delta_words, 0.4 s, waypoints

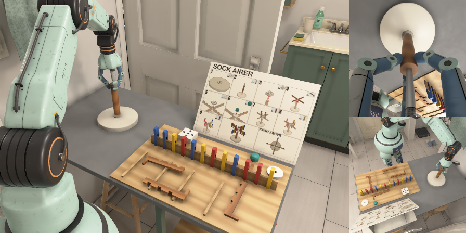R -256 548 1061, 2 100 0, 99 -2 -12, 21, tips 0 -17 146, 18 10 146, -16 10 146. Base. Camera 1540, 0 55 83, 100 0 0

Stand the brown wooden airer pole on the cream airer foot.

R down 1 away 2 cw 41 open 2t500498500i502501500m498501500 B500500500
